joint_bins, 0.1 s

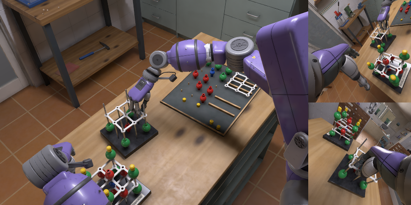R joints 112 49 -102 64 135 -52 -65, 613 -251 130, 7 10 -99, 47 87 12, 2, tips 16 38 124, 25 54 126, 7 55 125, -10 43 55. L joints 102 25 -44 62 75 -86 -24, 645 132 277, 0 0 -100, -62 79 0, 96, tips 15 12 123, 21 -106 124, 4 -106 125, -13 -107 122. Torso joints 458. Base. Camera 246 419 978, 28 -63 -73, -93 -35 -6

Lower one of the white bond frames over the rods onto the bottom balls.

124 128 129 127 128 130 126 0 128 128 128 128 128 128 128 128 128 128 128 128 128 128 128 128 128 128 128 255 128 128 128 128 128 128 128 128 128 128 128 128 128 128 128 128
